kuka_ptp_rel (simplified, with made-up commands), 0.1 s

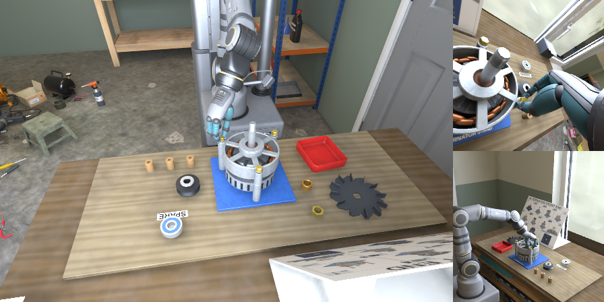R joints 15 -13 11 122 -29 47 57, 418 -74 129, -2 1 -100, 70 -71 -2, 1, tips 13 29 104, 14 50 105, 6 37 58. Torso joints 405. Base. Camera 913 -127 527, -74 10 -67, 14 99 -1

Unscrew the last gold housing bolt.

PTP_REL {A1 -5.94, A2 -0.12, A3 -8.57, A4 -0.27, A5 9.40, A6 -1.05, A7 -19.39}
GRIP(0.0)
